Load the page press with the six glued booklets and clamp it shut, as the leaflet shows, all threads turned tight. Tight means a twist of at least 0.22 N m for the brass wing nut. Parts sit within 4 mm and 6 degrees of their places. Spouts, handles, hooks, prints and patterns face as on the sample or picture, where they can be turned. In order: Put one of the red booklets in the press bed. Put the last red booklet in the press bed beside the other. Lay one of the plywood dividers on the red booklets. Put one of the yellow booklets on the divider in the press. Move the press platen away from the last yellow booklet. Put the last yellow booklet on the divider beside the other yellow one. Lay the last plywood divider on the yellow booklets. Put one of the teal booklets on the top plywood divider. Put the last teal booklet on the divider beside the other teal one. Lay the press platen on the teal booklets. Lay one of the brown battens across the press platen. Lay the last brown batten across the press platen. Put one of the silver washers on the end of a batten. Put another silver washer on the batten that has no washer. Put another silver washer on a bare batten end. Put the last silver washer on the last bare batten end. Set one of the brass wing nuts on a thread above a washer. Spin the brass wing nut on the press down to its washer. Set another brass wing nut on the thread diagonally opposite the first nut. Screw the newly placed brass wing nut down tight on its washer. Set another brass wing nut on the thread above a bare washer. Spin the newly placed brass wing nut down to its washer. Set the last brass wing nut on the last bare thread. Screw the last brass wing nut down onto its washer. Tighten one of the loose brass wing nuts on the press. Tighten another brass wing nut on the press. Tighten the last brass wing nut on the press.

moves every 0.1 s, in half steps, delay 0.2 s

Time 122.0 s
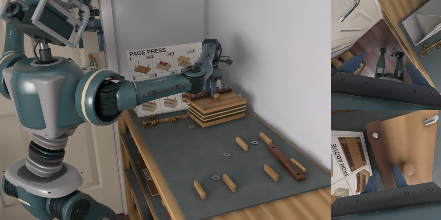C526 R547657610500600498544498410036e524612540 L419606627500600499585499447110e345564626

R500468496500498500510
R506456486500494500500
R514454470500488502500
R528468444500480502500
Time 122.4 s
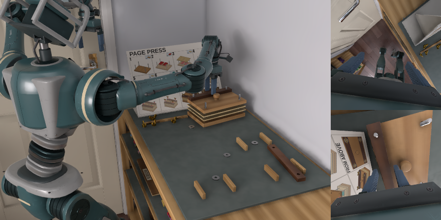C526 R547652608500600498546498411046e524609539 L419606627500600499585499447110e345564626

R540488420500472500500
R546500410500466500500
R546502408500466500500e522500418
R546502408500466500500
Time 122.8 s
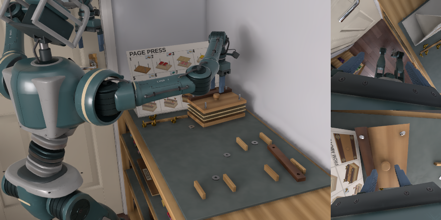C526 R556647591500600498565499424046e529609525 L419606627500600499585499447110e345564626

R546502408500466500500
R546502410500466500500
R546502410500466500500
R546502408500466500500
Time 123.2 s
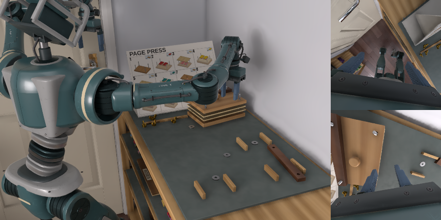C526 R566648571500600499582499443046e532609508 L419606627500600499585499447110e345564626

R546502408498464500500
R546500408498464500500
R548500408500466500500
R548502408500466500500
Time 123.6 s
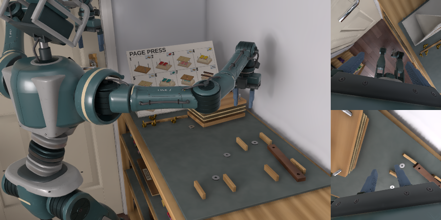C526 R575648553500600499593500463046e531610495 L419606627500600499585499447110e345564626

R546502408500466500500
R546502410500466498500
R546502408500466498500
R546502408498464500500
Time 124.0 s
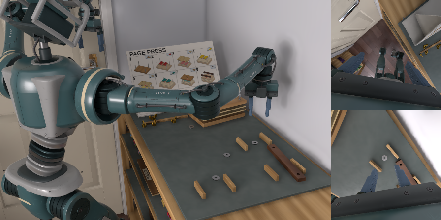C526 R586648531500600499600500491046e530610486 L419606627500600499585499447110e345564626

R546506410498466500500
R540522422500470498500
R534538434500474498500
R522554454498482500500
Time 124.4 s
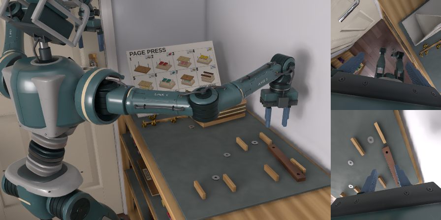C526 R596652513500600499599500515046e529610482 L419606627500600499585499447110e345564626

R514560476498490500500
R506552490e500504492
R502536498
R500518500
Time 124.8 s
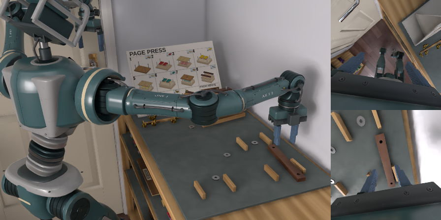C526 R598662508499600499598501522046e528612481 L419606627500600499585499447110e345563626

R500508500
hold
hold
R500514502
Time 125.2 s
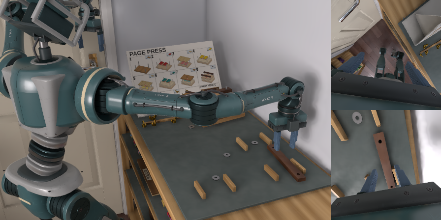C526 R598665508500600499598501521046e528612481 L419606627500600499585499447110e345563626

R500532502
R500544502
R500548500
R500540500
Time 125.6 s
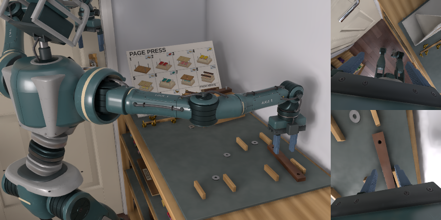C526 R598672508500600499598501521046e528613481 L419606627500600499585499447110e345563626

R500528500
R500514502
hold
hold
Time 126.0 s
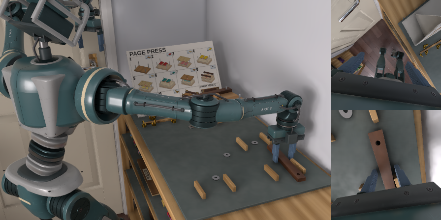C526 R598677508499600499598501521046e528615482 L419606627500600499585499447110e345563626

R500500498500500500477
hold
hold
hold
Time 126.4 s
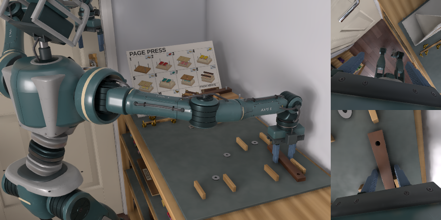C526 R598677508499600499598501521036e528615482 L419606627500600499585499447110e345563626

hold
hold
R500500500500500500493
R500500500500500500504
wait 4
R500484500
R500466502
R496448510502504500500
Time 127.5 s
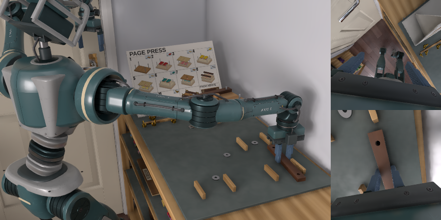C526 R598676508499600499598501521027e528615482 L419606627500600499585500447110e345563626

R488442524502510500500
R476450552500522502500
R464462578500536502500
R458472592500542500500
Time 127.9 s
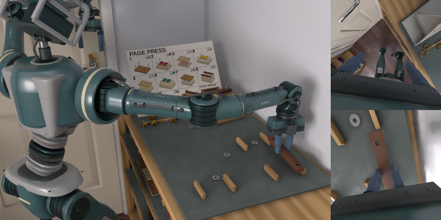C526 R597666512500600500599500516027e528612481 L419606627500600499585500447110e345563626

R456474592500544500500
R456476594500544502500e508492530 Le500500498
R456476594500544502500
R458474594502544502500
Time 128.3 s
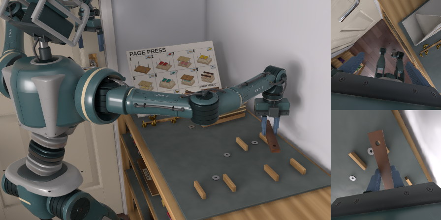C526 R586659533500600499598500480027e530612485 L419606627500600499585500447110e345563626

R456474594502544502500
R456474596500546500500
R456476594500546500500
R458476594500544502500
